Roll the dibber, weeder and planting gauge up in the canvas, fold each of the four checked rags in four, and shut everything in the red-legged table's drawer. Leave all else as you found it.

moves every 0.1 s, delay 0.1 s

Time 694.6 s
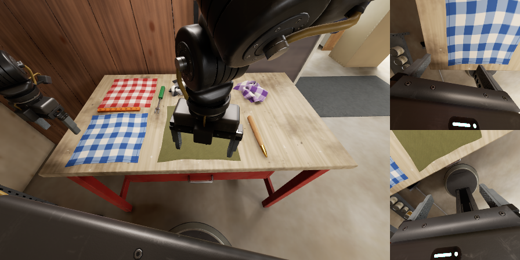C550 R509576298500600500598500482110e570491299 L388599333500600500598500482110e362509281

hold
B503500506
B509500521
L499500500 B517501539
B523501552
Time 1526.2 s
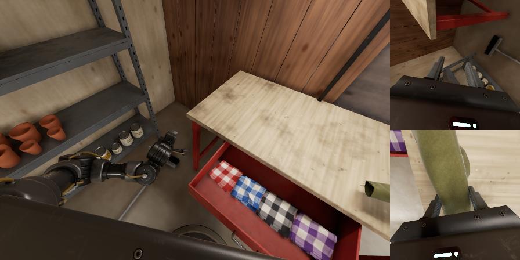C550 R698639286500600500541500591061e662549242 L476653365509560579458574448050e403618305

hold
hold
R497499500500499500500
R494499500500497500500
R490498501500493500500
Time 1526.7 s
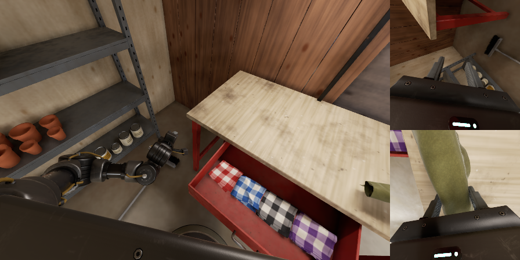C550 R697639286500600500540500592061e662549241 L476653365509560579458574448050e403618305

R485498502500489500500
R480498503500486500500
R476499503500483500500
R475499502500482500500
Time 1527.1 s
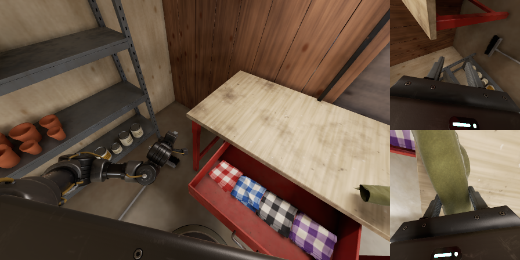C550 R690639287500600500522500598061e663548238 L476653365509560579458574448050e403618305

R474499502500482500500
R475498503500482500500
R474498503500482500500
R474499503500481500500
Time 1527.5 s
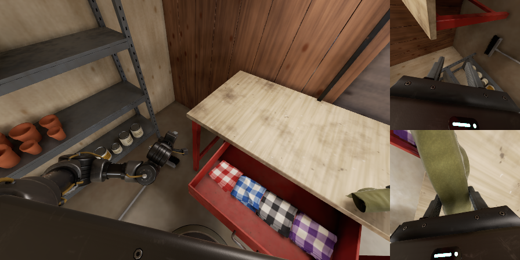C550 R680639288501600500496500600061e663548234 L476653365509560579458574448050e403618305

R474499503500482501500
R474499503500482501500
R474499502500482500500
R474499502500481500500
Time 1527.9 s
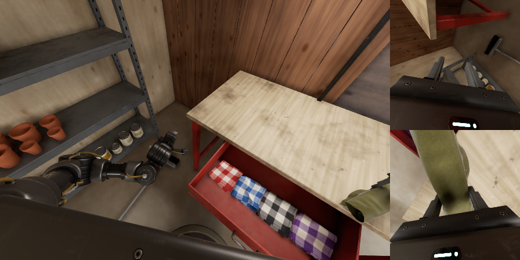C550 R669639290500600500470500595061e663548234 L476653365509560579458574448050e403618305

R475498503500482500500e499496503
R475498503500482500500e499495505
R474499503500482500500
R474499503500482501500
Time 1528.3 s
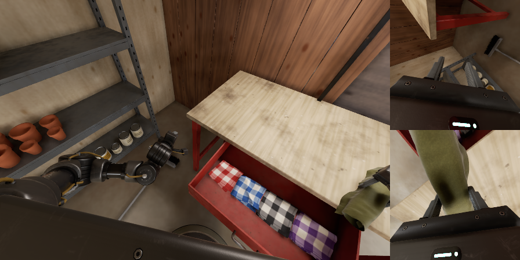C550 R659639291501600500446501584061e663547235 L476653365509560579458574448050e403618305

R474499503500482501500
R475499503500482500500
R474499503500481500500
R474498503500481501500
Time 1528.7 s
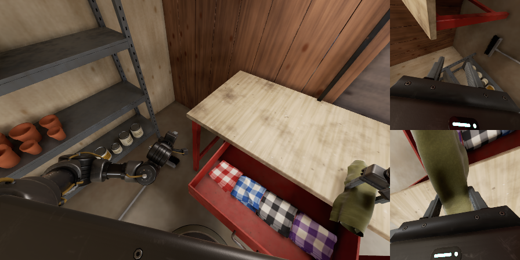C550 R648639292501600500426501567060e662547239 L476653365509560579458574448050e403618305

R474499503500482501500
R475499503501483501500
R475500503501482500500e497494513
R475500503500482500500e497494515
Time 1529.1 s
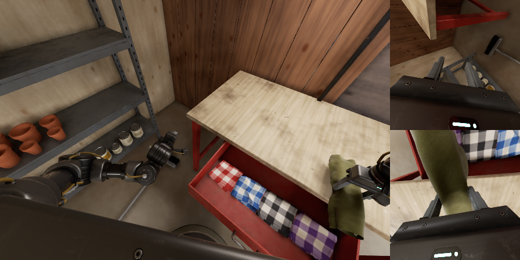C550 R638639293500600500411500546061e661545244 L476653365509560579458574448050e403618305

R474500504500482501500
R474500504500482501500
R475500504500482501500
R475501503500482501500
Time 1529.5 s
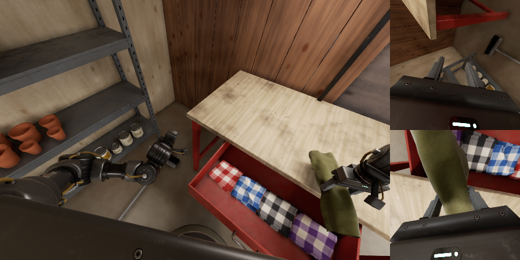C550 R627639295500600500402500521061e660544251 L476653365509560579458574448050e403617305

R475501503500482501500
R474501504501482500500
R475500504501482500500
R475500503500481501500
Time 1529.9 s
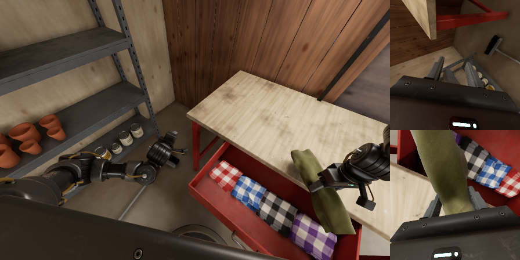C550 R617640296500600500400500495061e657544260 L476653365509560579458574448050e403617305

R475501503500482501500e488497524
R474501504500482501500
R475500504500482500500
R474500504500481500500
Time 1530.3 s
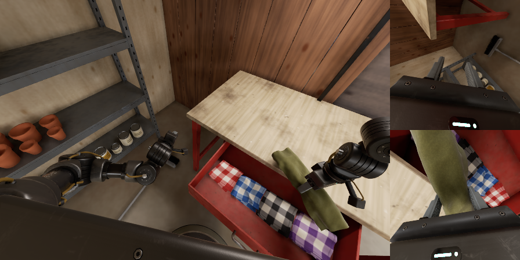C550 R607640298500600500405500469061e652543269 L476653365509560579458574448050e403617305

R474501503500481501500
R475501503500482501500
R475501503500482501500
R475500504500482500500
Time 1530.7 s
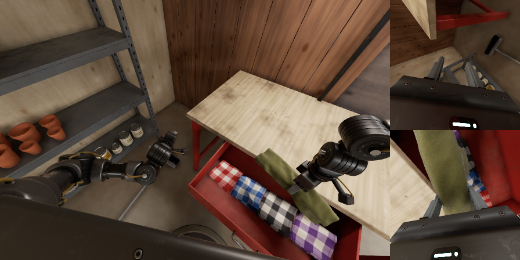C550 R596641299500600500416500445060e646543279 L476653365509560579458574448050e403617305

R475500504500482500500
R477500503500484500500
R480501502500486501500e483499518
R486500502500489501500
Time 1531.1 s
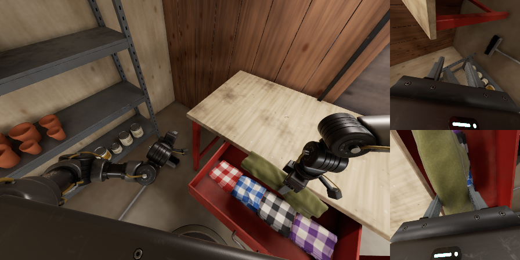C550 R587642300500600500431500427060e639544288 L476653365509560579458574448050e403617305

R491499501500493501500
R495499501
R498500500500499500500
R500501500500500499495
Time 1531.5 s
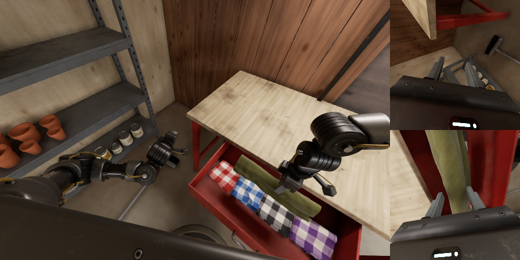C550 R584642301499600500436500423055e637543291 L476653365509560579458574448050e403617305

hold
R500500500500500500495
R500500500500500500495
R500500500500500500495
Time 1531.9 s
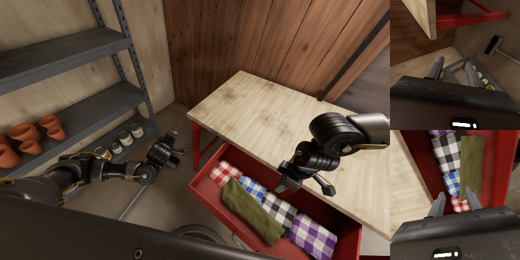C550 R584642301500600500436500423045e637543291 L476653365509560579458574448050e403617305

R500500500500500500495
hold
hold
hold
R500500499500502500500
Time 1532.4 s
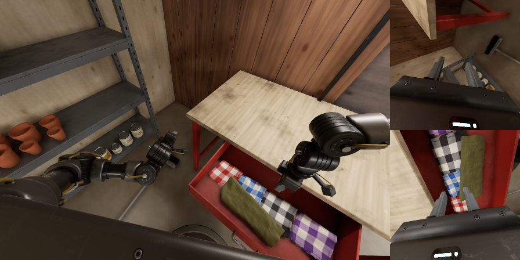C550 R584642301500600500436500423040e636543291 L476653365509560579458574448050e403617305

R501501499500504500500
R502502499500508500503
R503503499501511500505
R503505498501515501500
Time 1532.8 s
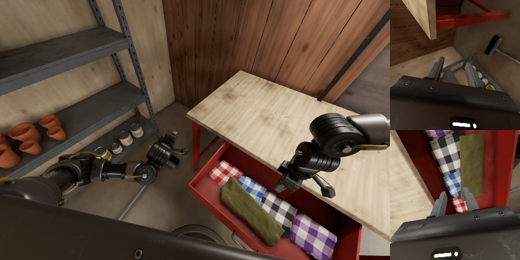C550 R585643301500600500429500430045e637544290 L476653365509560579458574448050e403617305

R503505497500516501503
R503505497500518501500
R503505498500518501500
R504505498501518501500
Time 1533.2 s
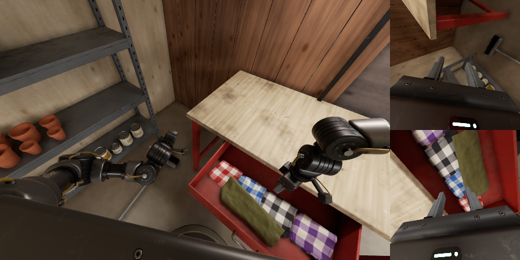C550 R586645300499600501414499450048e639547288 L476653365509560579458574448050e403617305

R504505498501518501505
R504506497500518501500
R503506497500518501503e502503498
R503505498500518501500
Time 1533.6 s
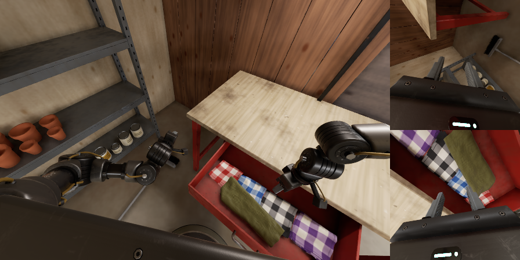C550 R588647299498600502404498474056e641549286 L476653365509560579458574448050e403617305

R503504498500517501500
R504505498500518501500
R504505498500518501505
R504506498500518501500
